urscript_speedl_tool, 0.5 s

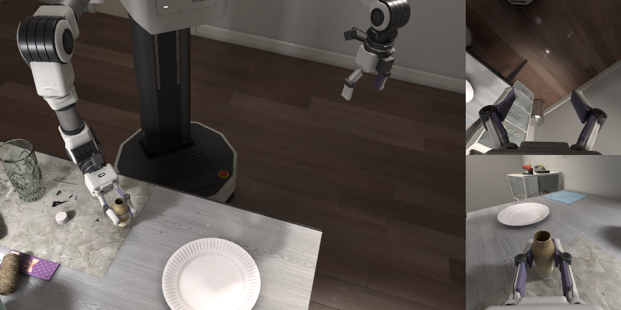R -212 877 649, 60 26 -76, -78 0 -62, 32. L 379 655 902, 0 100 0, 88 0 47, 96. Camera 939, 5 71 71, 100 -7 0

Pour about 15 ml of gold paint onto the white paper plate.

speedl(in_tool([0.088, -0.064, 0.128, 0.12, -0.03, 0.27]), a=5) # right
rq_move(197) # right
speedl(in_tool([0.001, 0.000, -0.001, 0.00, 0.00, 0.00]), a=5) # left
rq_move(0) # left
